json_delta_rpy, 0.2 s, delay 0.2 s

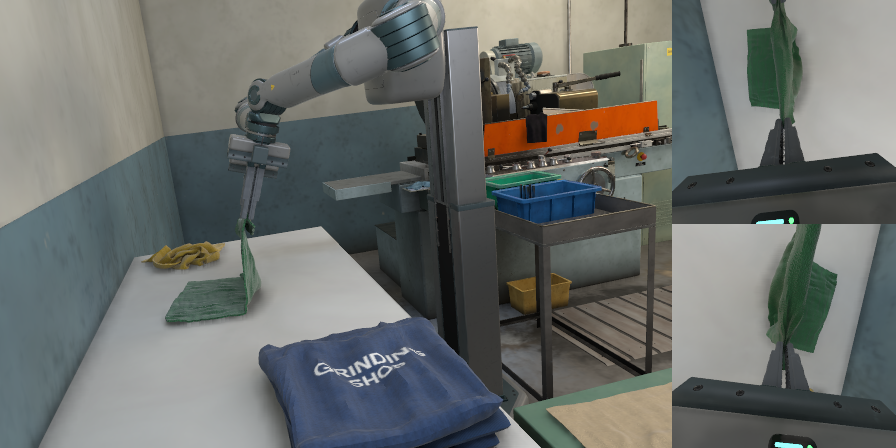R 558 106 998, 31 10 -95, 95 -2 31, 6. L 561 352 1059, 30 -10 -95, -95 -1 -30, 4. Base. Camera 612 1535 1287, -20 -95 -23, -97 23 -11

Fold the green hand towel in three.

{"right": {"position": {"x": -23.8, "y": 0.4, "z": -18.5}, "rotation": {"roll": 0.0, "pitch": 0.7, "yaw": 0.0}, "grip": 0.03}, "left": {"position": {"x": -24.4, "y": 0.2, "z": -20.9}, "rotation": {"roll": 0.4, "pitch": 1.5, "yaw": -0.1}, "grip": 0.02}}
